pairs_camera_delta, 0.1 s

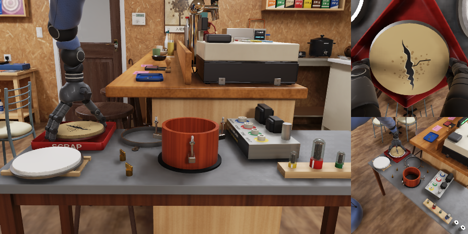R -348 47 1063, -2 96 27, -69 18 -70, 152, tips 0 -104 170, 15 103 171, -15 102 171. Base. Camera 369, 1 -96 -27

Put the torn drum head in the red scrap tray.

position x=+0 y=+12 z=+4 rotation rx=+0.4 ry=+0.5 rz=+0.1 thumb thumb_x=+0 thumb_y=+18 thumb_z=+8 index index_x=+0 index_y=-15 index_z=+7 middle middle_x=+0 middle_y=-16 middle_z=+7
